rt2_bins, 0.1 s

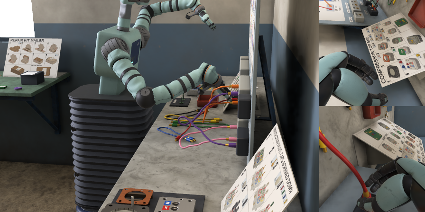R 609 -191 127, 65 0 -76, 0 100 0, 22, tips 13 22 105, 18 56 105, 3 56 105. L 475 461 387, 58 21 -79, -34 94 0, 27, tips 13 -19 104, 18 -59 105, 3 -59 105. Base. Camera 656 -2154 659, -18 94 -28, 98 19 -2

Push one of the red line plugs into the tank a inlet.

0 128 128 128 128 128 128 223 128 128 128 128 127 128 128 128 128 128 128 128 128 128 128 169 128 128 128 128 128 128 128 128 128 128 128 128
